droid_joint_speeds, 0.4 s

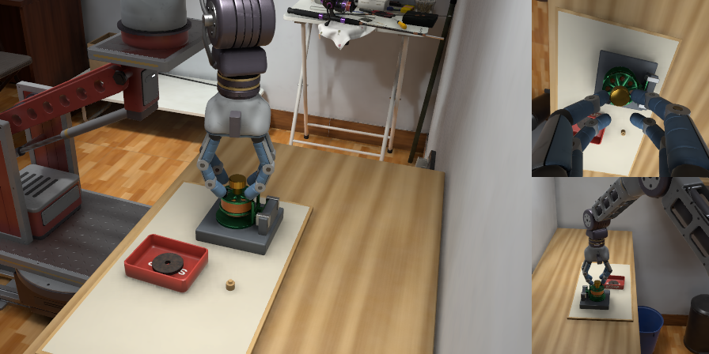R joints 50 50 80 0 50 -67, 686 -511 107, 0 0 -100, 96 29 0, 28, tips 18 -22 147, 18 22 147, -18 21 146, -18 -22 146. Torso joints 450. Base. Camera 964 -1209 561, -27 82 -51, 94 34 4

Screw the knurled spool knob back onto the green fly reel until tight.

[-0.06, -0.01, 0.02, 0.00, -0.01, -2.17, 0.78, 0.000, 0.000, 0.000, 0.000, 0.000, 0.000, 0.000, 0.000, 0.000, 0.000, 0.000, 0.000, 0.000, 0.000, 0.000, 0.000]
